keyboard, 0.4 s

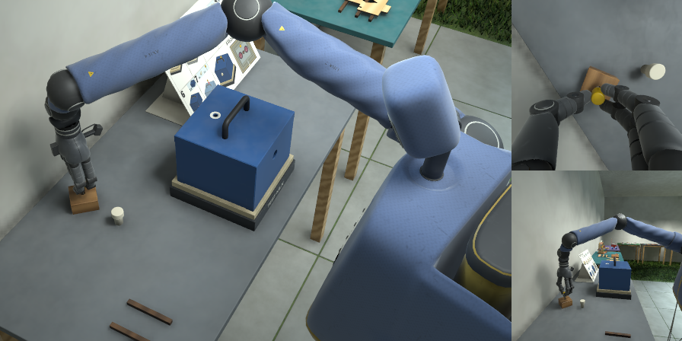R -402 1276 1137, 0 100 0, 58 0 -82, 13, tips 0 -20 176, 15 16 178, -15 16 177. Base. Camera 2164, 3 73 68, 100 -5 0

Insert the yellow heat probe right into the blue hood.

> d1 r49 e2 x13 thumb 0 5 -2 index 0 -4 -2 middle 0 -4 -1
